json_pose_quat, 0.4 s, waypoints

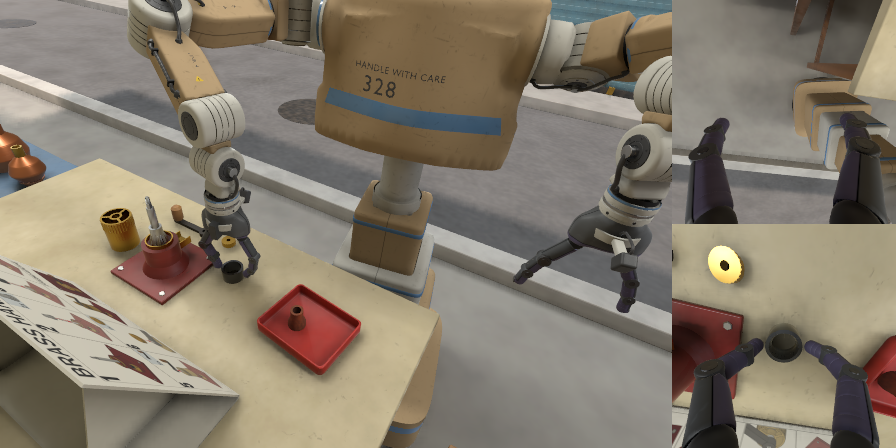R 392 -253 829, 0 0 -100, -1 100 0, 48, tips 0 -32 146, 0 32 147. L 338 330 955, 0 0 -100, 0 -100 0, 126, tips 0 75 146, 0 -74 147. Base. Camera 842 93 1368, -76 -23 -61, -33 94 6
{"right": {"position": [0.392, -0.253, 0.829], "rotation": [0.001, 0.007, -1.000, 0.002], "gripper": 0.048, "thumb": [0.000, -0.032, 0.146], "index": [0.000, 0.032, 0.147]}, "left": {"position": [0.338, 0.330, 0.955], "rotation": [0.001, 1.000, 0.000, -0.001], "gripper": 0.126, "thumb": [0.000, 0.075, 0.146], "index": [0.000, -0.074, 0.147]}, "base": [0.000, 0.000, 0.000]}

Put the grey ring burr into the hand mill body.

{"right": {"position": [0.392, -0.252, 0.827], "rotation": [0.000, 0.007, -1.000, 0.002], "gripper": 0.023, "thumb": [0.000, -0.019, 0.143], "index": [0.000, 0.014, 0.143]}}
